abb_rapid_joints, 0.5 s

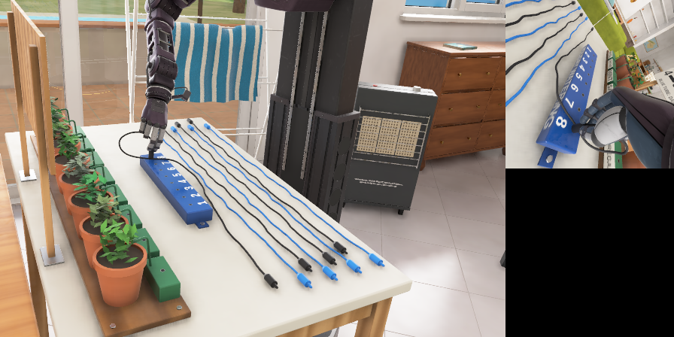R joints 25 51 -77 103 13 -27 15, 368 -129 64, 22 -12 -97, 50 87 1, 2, tips 12 33 103, 20 46 105, 5 48 105, -8 34 50, -18 34 45. Torso joints 841. Base. Camera 1025 857 536, -66 -63 -40, -72 69 9
MoveAbsJ [24.8,50.5,-77.4,102.7,13.3,-27.3,14.6], vmax, fine, tool0;
g_MoveTo 1.5;
Set_thumb [12.2,32.9,103.4];
Set_index [19.9,45.8,104.5];
Set_middle [4.6,48.3,105.4];
Set_ring [-8.3,34.5,49.8];
Set_little [-18.1,34.1,45.1];
Set_torso [840.5];
Set_base [0.0,0.0,0.0];

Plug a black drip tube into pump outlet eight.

MoveAbsJ [25.1,50.1,-78.0,101.3,14.0,-26.7,14.2], vmax, fine, tool0;
g_MoveTo 0.0;
Set_thumb [14.2,47.2,97.9];
Set_index [18.5,38.7,101.6];
Set_middle [4.7,39.1,101.4];
Set_ring [-8.3,35.4,47.9];
Set_little [-18.1,35.1,43.6];
Set_base [0.1,-0.2,0.0];
